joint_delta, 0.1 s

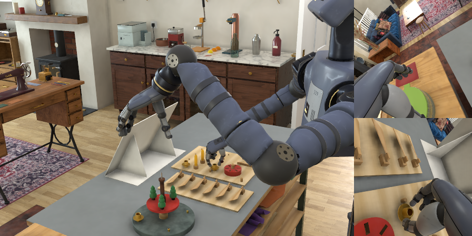R joints -27 62 -4 88 50 -20 -4, 381 -543 43, 3 -21 -98, 99 16 0, 16, tips 15 24 124, 16 67 126, 6 44 74, -10 40 66, -21 39 60. L joints 80 41 -46 91 68 -93 19, 610 225 521, 0 0 -100, -94 34 0, 96, tips 15 12 123, 21 -106 124, 4 -106 125, -13 -107 122, -28 -104 102. Torso joints 907. Base. Camera 511 1236 930, 2 -94 -35, -100 -1 -3

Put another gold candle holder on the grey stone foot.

R507496492493500504496494t500504500i500494500m500500500r500500500l500500500 B500500500
